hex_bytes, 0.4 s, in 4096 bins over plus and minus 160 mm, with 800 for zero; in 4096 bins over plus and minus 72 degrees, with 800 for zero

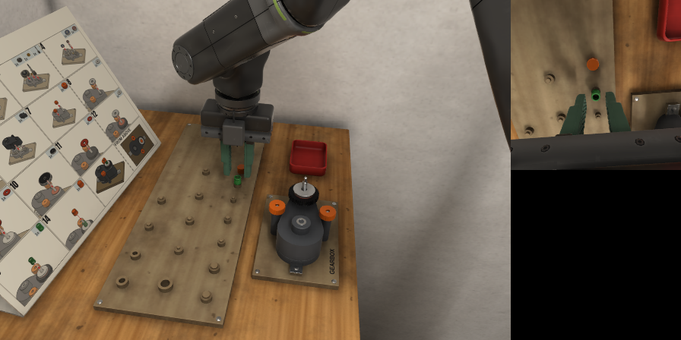R -19 458 596, 0 100 0, 99 0 -14, 25. Camera 498, 2 61 79, 100 -2 0

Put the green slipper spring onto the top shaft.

7F87FD8B9800800800C6A
